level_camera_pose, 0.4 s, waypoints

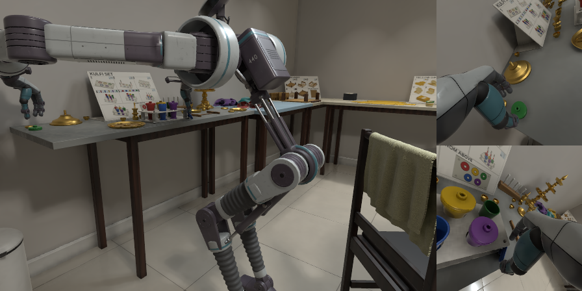R -166 167 1559, 19 98 7, -14 -4 99, 39, tips 21 17 153, 21 99 155, 8 54 93. L -825 153 1206, 0 100 2, 8 2 -100, 60, tips 21 -18 153, 34 -98 155, 9 -98 155. Base. Camera 1047, 0 24 97, 100 0 0
R458542640519598507486496599039t500500500i500500500m500500500 L294538552500600502508502400060t500500500i500500500m500500500 B500500500

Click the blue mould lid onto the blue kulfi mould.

R459548640518598507486495599039
